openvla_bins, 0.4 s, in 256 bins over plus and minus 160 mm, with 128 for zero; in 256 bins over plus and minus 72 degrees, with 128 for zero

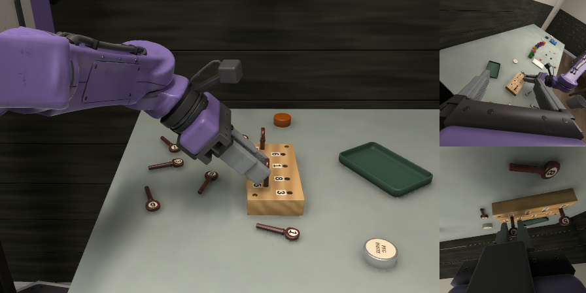R 55 30 677, 74 59 31, 3 -49 87, 21. L 94 -302 789, 36 79 -50, -87 8 -49, 94. Camera 1202, -1 -87 -50

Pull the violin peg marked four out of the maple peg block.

128 115 121 128 128 128 1 128 128 128 128 128 128 255
